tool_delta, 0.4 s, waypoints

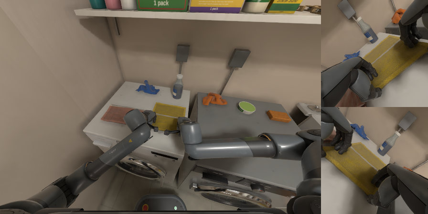R 111 532 331, 1 100 7, 14 -7 99, 31, tips 17 23 123, 26 71 125, 6 71 124, -15 71 121. L -54 532 374, 2 100 7, -29 7 -95, 31, tips 17 -23 123, 26 -71 125, 6 -71 124, -15 -71 121. Base. Head 0 46. Camera 1400, 0 72 70, 100 0 0

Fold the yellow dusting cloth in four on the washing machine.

R499503504500500500479t502519495i499489497m500495498r501494500 L500497502500500500476t502478494i499512497m500506498r500505500 B500500500
